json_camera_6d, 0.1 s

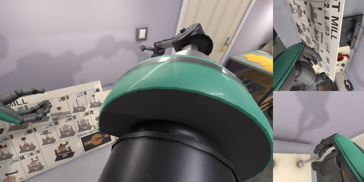R 119 -172 899, -4 78 63, 3 -62 78, 22, tips 15 28 124, 24 65 126, 6 65 126, -10 41 66, -21 39 60. L -312 23 405, 53 -36 77, 8 -88 -47, 30, tips 15 -24 124, 21 -69 126, 4 -69 125, -12 -70 122, -28 -72 109. Base. Head -73 38. Camera 566, 4 -78 -62
{"right": {"position": [0.119, -0.172, 0.899], "rotation": [-0.999, -0.046, -0.002, 0.027, -0.625, 0.781], "gripper": 0.022, "thumb": [0.015, 0.028, 0.124], "index": [0.024, 0.065, 0.126], "middle": [0.006, 0.065, 0.126], "ring": [-0.010, 0.041, 0.066], "little": [-0.021, 0.039, 0.060]}, "left": {"position": [-0.312, 0.023, 0.405], "rotation": [-0.846, -0.311, 0.434, 0.081, -0.878, -0.471], "gripper": 0.030, "thumb": [0.015, -0.024, 0.124], "index": [0.021, -0.069, 0.126], "middle": [0.004, -0.069, 0.125], "ring": [-0.012, -0.070, 0.122], "little": [-0.028, -0.072, 0.109]}, "base": [0.000, 0.000, 0.000], "head": [-1.279, 0.660]}

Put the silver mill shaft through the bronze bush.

{"right": {"position": [0.118, -0.158, 0.911], "rotation": [-0.999, -0.045, -0.001, 0.028, -0.626, 0.779], "gripper": 0.022, "thumb": [0.014, 0.028, 0.125], "index": [0.024, 0.065, 0.125], "middle": [0.006, 0.064, 0.125], "ring": [-0.010, 0.040, 0.065], "little": [-0.021, 0.039, 0.060]}, "left": {"position": [-0.313, 0.023, 0.405], "rotation": [-0.846, -0.311, 0.434, 0.081, -0.878, -0.472], "gripper": 0.030, "thumb": [0.015, -0.024, 0.124], "index": [0.021, -0.068, 0.125], "middle": [0.004, -0.069, 0.125], "ring": [-0.012, -0.070, 0.122], "little": [-0.027, -0.072, 0.109]}, "base": [0.000, 0.000, 0.000], "head": [-1.278, 0.660]}
